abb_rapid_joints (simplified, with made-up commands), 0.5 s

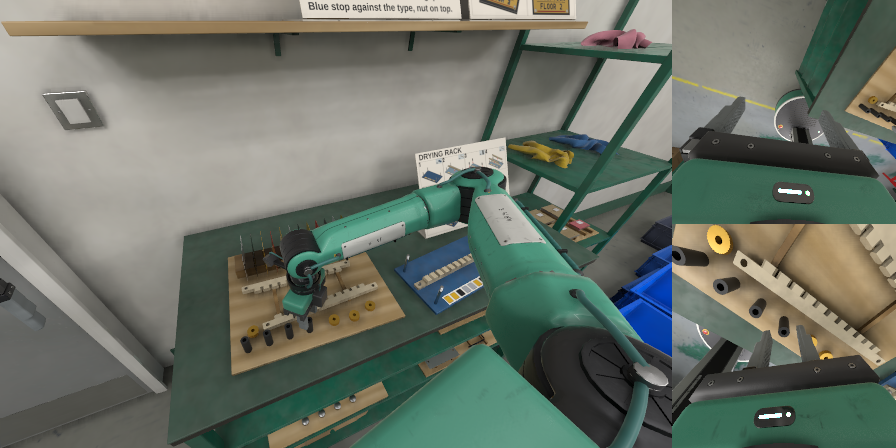R joints 83 46 -99 123 -102 81 41, 457 -172 71, 0 0 -100, 60 -80 0, 37. L joints 98 55 -86 107 98 -98 53, 553 289 263, 0 0 -100, 0 -100 0, 110. Torso joints 620. Base. Head -32 38. Camera 128 -45 624, 67 -41 -62, -53 -85 0
T_ROB_R: MoveAbsJ [83.1,46.4,-98.9,123.1,-101.9,80.7,41.2], v10, fine, tool0;
T_ROB_R: g_MoveTo 36.6;
T_ROB_L: MoveAbsJ [98.3,55.3,-86.5,107.3,97.6,-98.3,52.8], v10, fine, tool0;
T_ROB_L: g_MoveTo 110.0;
Set_torso [620.5];
Set_base [0.0,0.0,0.0];
Set_head [-31.8,38.2];

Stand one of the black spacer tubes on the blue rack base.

T_ROB_R: MoveAbsJ [80.6,46.0,-100.1,122.0,-104.9,79.0,41.2], v60, fine, tool0;
